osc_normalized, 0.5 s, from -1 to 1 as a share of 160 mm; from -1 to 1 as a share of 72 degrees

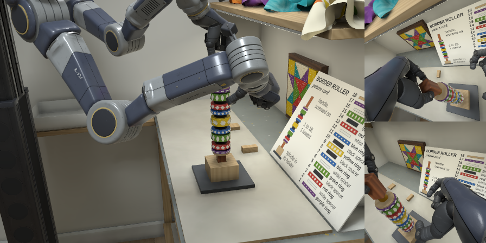R 538 -281 270, -24 67 -70, 94 34 0, 38, tips 15 10 114, 15 83 115, 6 43 74, -10 40 66, -22 39 59. L 499 -187 349, -1 0 -100, -82 -57 1, 10, tips 16 -29 125, 16 -64 126, 6 -44 67, -9 -40 60, -21 -40 54. Base. Camera 290 -1111 544, 10 93 -35, 99 -13 -5

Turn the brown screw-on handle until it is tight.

[0.000, 0.000, 0.000, 0.000, 0.000, 0.000, 0.21, 0.000, 0.000, 0.000, 0.000, 0.000, 0.000, 0.000, 0.000, 0.000, 0.000, 0.000, 0.000, 0.000, 0.000, 0.000, -0.005, -0.002, -0.001, -0.005, 0.000, -0.742, 1.00, 0.000, 0.000, 0.000, 0.000, 0.000, 0.000, 0.001, -0.007, -0.028, -0.005, -0.005, -0.013, -0.002, -0.009, -0.019, 0.000, 0.000, 0.000]
